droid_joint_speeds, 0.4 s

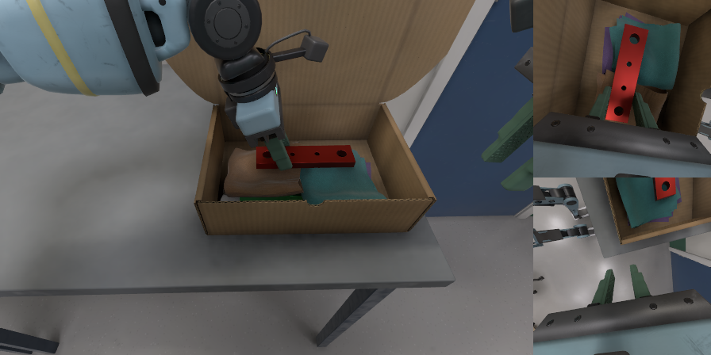R joints 143 59 -80 122 116 -103 -22, 401 -248 154, 0 8 -100, 100 -1 0, 28. L joints 134 19 -93 92 106 -71 -17, 519 -26 59, 1 -34 -94, -100 -2 -1, 39. Torso joints 314. Base. Head 0 50. Camera 220 0 350, 64 0 -77, 0 -100 0

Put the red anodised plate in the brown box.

[0.00, 0.00, 0.00, 0.00, 0.00, 0.00, 0.00, 0.74, -0.01, 0.00, 0.00, 0.00, -0.01, 0.00, 0.00, 1.00, 0.000, 0.000, 0.000, 0.000, 0.00, 0.00]
